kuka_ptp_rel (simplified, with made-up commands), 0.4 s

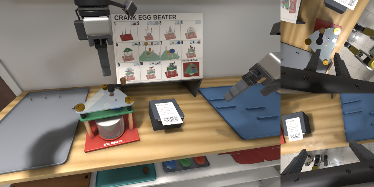R joints 109 78 -80 125 -82 95 38, 376 -300 226, 34 6 -94, 18 -98 0, 110. L joints 117 25 -90 87 -66 103 -9, 434 87 279, 1 0 -100, -96 -29 -1, 36. Torso joints 383. Base. Camera 127 -2 420, 80 -2 -60, -2 -100 0

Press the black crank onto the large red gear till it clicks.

R: PTP_REL {A1 0.00, A2 0.00, A3 0.00, A4 -0.05, A5 0.01, A6 0.00, A7 -0.05}
L: PTP_REL {A1 4.12, A2 2.89, A3 2.51, A4 12.05, A5 6.23, A6 -0.76, A7 10.32}
